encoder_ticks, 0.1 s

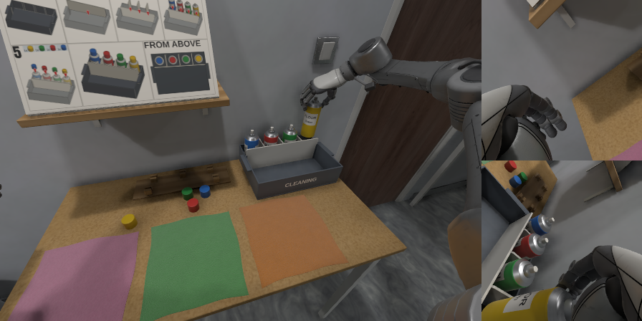R joints 92 72 -112 46 -15 62 66, 771 -491 244, 43 -10 -90, 24 97 0, 48, tips 13 19 134, 26 84 136, 7 82 136, -12 76 131. L joints 106 105 -92 124 -101 71 -131, 489 397 249, -3 14 -99, -99 -15 1, 69, tips 12 -8 134, 25 -93 135, 6 -93 135, -11 -94 131. Torso joints 605. Base. Head -15 38. Camera 139 -23 547, 76 -20 -62, -26 -97 0
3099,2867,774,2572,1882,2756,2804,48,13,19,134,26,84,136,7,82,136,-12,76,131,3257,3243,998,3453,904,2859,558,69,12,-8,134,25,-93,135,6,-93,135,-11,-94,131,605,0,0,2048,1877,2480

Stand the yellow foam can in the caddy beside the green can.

3082,2867,781,2580,1885,2741,2795,33,13,56,123,23,59,130,7,69,132,-12,76,131,3257,3244,998,3454,904,2859,558,69,12,-8,134,25,-93,135,6,-93,135,-11,-94,131,605,0,0,2048,1877,2480
